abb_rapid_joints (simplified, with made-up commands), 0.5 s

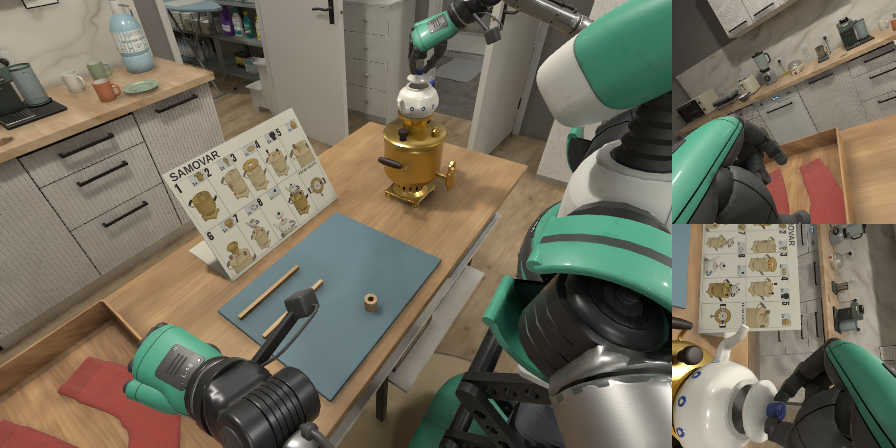R joints 132 80 -99 110 91 -70 -24, 503 -349 379, 36 -35 -87, 69 72 0, 6, tips 15 31 124, 16 58 125, 7 45 63, -10 43 56, -22 42 51. L joints 107 125 -93 132 70 -36 34, 413 455 280, 49 -10 -86, -85 -25 -46, 32, tips 16 -14 124, 15 -79 126, 6 -44 74, -10 -40 66, -21 -39 60. Torso joints 268. Base. Camera 95 520 699, 48 -59 -65, -80 -59 -6
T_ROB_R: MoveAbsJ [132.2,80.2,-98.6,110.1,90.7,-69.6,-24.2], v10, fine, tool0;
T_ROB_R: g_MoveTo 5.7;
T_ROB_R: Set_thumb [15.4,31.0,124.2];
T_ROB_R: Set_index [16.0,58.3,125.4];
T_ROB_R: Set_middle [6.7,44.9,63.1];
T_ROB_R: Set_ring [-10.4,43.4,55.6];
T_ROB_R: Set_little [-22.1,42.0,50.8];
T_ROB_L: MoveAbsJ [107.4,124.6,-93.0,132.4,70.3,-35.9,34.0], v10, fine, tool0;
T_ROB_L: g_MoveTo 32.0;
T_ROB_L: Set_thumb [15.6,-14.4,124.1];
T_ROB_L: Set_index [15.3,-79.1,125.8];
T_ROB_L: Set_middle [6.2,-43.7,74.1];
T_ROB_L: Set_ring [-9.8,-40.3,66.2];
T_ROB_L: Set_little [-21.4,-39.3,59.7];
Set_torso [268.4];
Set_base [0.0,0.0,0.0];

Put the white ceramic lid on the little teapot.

T_ROB_R: MoveAbsJ [130.7,81.1,-99.1,111.3,89.5,-68.0,-23.8], v30, fine, tool0;
T_ROB_R: g_MoveTo 0.0;
T_ROB_R: Set_thumb [16.9,42.8,121.1];
T_ROB_R: Set_index [17.7,47.0,121.6];
T_ROB_R: Set_middle [6.6,44.4,63.3];
T_ROB_R: Set_ring [-10.6,43.7,55.3];
T_ROB_R: Set_little [-21.7,41.9,50.8];
T_ROB_L: g_MoveTo 32.2;
T_ROB_L: Set_thumb [15.5,-14.1,124.1];
T_ROB_L: Set_index [15.3,-79.0,125.8];
T_ROB_L: Set_middle [6.2,-43.7,74.0];
T_ROB_L: Set_ring [-9.9,-40.2,65.4];
T_ROB_L: Set_little [-20.9,-39.2,59.0];
